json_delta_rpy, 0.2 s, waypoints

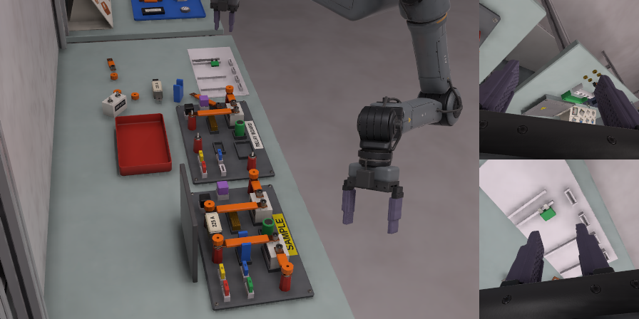R -4 -554 159, 0 0 -100, -68 73 0, 42. L 363 506 237, 31 41 -86, -26 90 34, 94. Base. Camera 1148 1052 1098, -49 -62 -61, -81 59 5

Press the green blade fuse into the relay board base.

{"right": {"position": {"x": -0.2, "y": -0.2, "z": 0.1}}, "left": {"position": {"x": 0.0, "y": -0.3, "z": 0.0}, "rotation": {"roll": 0.0, "pitch": -0.1, "yaw": 0.0}}, "base": {"forward": -31.6, "left": -11.4, "turn_left": 5.0}}
